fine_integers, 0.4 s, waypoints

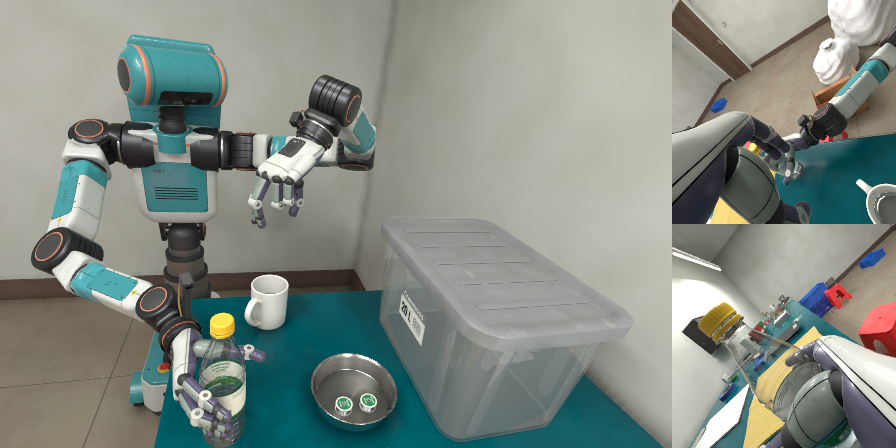R 766 176 105, 41 90 -11, 91 -42 -4, 93, tips 15 -9 122, 21 104 119, 4 105 123, -13 106 119, -28 101 99. L 576 234 295, 0 0 -100, -55 83 0, 60, tips 15 -10 122, 24 -85 123, 7 -85 123, -8 -32 78, -18 -33 70. Camera 1163 166 541, -88 27 -40, 24 96 11
76613,17588,10532,-16258,-10030,-14242,9310,1467,-922,12171,2133,10389,11879,383,10522,12301,-1252,10556,11936,-2793,10131,9850,57563,23448,29524,-9065,30039,9,5984,1526,-1006,12173,2386,-8474,12290,651,-8506,12307,-839,-3155,7846,-1831,-3250,7031

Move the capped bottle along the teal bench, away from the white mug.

76425,17299,10608,-16255,-10031,-14247,9310,1471,-956,12164,2059,10465,11885,392,10480,12294,-1244,10551,11938,-2797,10134,9862,57566,23449,29523,-9065,30038,10,6049,1530,-982,12171,2384,-8530,12289,647,-8548,12309,-838,-3149,7827,-1793,-3240,6990
